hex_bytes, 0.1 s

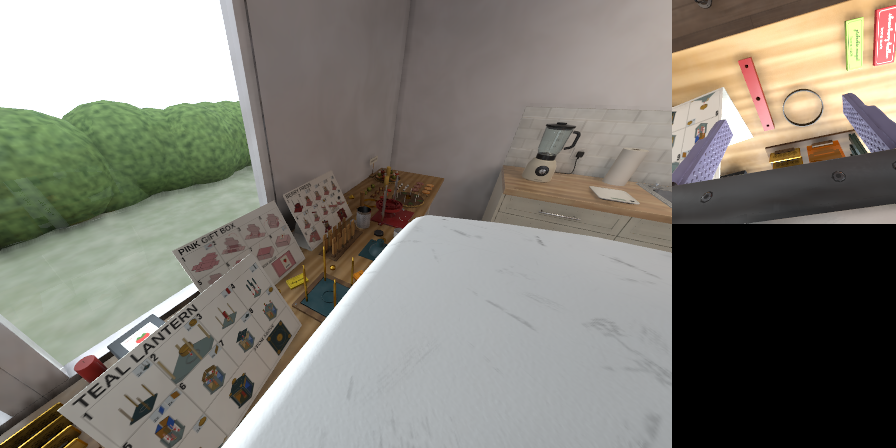R -362 369 -92, 0 100 0, -54 0 -84, 110. Base. Head -57 31. Camera 685, 0 52 85, 100 0 0

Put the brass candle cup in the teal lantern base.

80080080080080080000080F71D800800800
